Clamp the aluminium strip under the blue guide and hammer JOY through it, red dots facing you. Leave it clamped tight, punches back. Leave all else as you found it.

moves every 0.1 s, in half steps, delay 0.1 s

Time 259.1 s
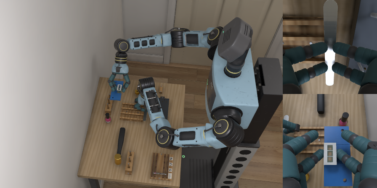C555 R468862506492574433401500511036t519474631i519526631m481517630r481484630e547827560 L507886491499600501599501488006t519511609i519489609m481489609r481511609e528833416

L609508489
L587538491
L556550493499498498500e521520492
L530546496
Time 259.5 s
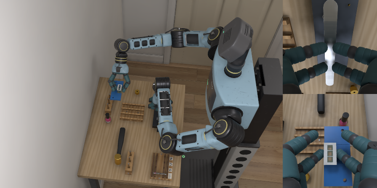C555 R469862506492574433401500511036t519474631i519526631m481517630r481484630e547827560 L524888490499600500599501488006t519511609i519489609m481489609r481511609e533838413

L512528497
hold
hold
hold
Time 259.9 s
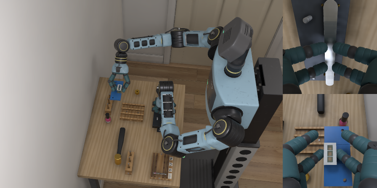C555 R468862506492574433401500511036t519474631i519526631m481517630r481484630e547827560 L526893489500600500599500489006t519511609i519489609m481489609r481511609e533839413

hold
L502504501
L504510505500502500500
L504516505
L502516506
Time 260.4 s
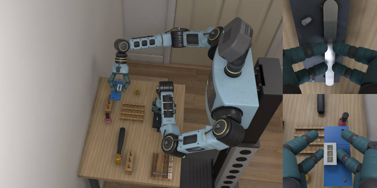C555 R468862506492574433401500511036t519474631i519526631m481517630r481484630e547827560 L527895490500600500599500488006t519511609i519489609m481489609r481511609e534839414

L501516502
L502514499
hold
hold
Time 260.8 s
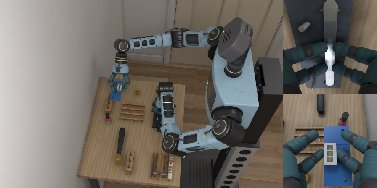C555 R468862506492574433401500511036t519474631i519526631m481517630r481484630e547827560 L526897491500600500599500488006t519511609i519489609m481489609r481511609e534839414

hold
L501502498t500499499i500502499m500502499r500498499
Lt500501500i500501500m500501500r500500501
Lt500502500i500498500m500498500r500502500
Lt500505500i500495500m500495500r500505500
Lt500504500
hold
Lt500502501i500497501m500497501
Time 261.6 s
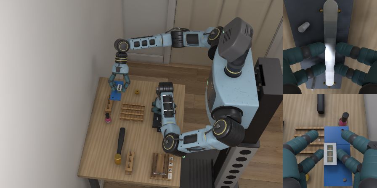C555 R469862506492574433401500511036t519474631i519526631m481517630r481484630e547827560 L526897491500600500599500488014t519515609i519485609m481485608r481515608e534839414

Lr500502501
Lr500502501
Li500498501m500498501
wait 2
R513500494 L501490498
R530504490 L503478497502502499500t500502501
R561510481e543510530 L504460493506504498500t500501501
